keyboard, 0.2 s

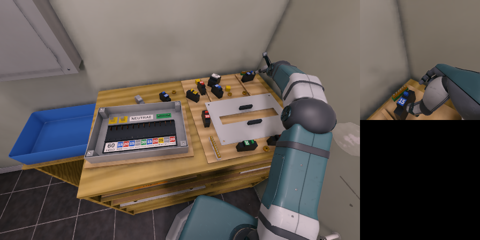R 459 492 734, -32 70 64, 89 0 45, 38, tips 15 11 124, 15 83 126, 7 44 74. Base. Head 29 53. Camera 597, 0 79 61, 100 0 0

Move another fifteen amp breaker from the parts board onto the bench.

> a12 f12 w18 q1 x1
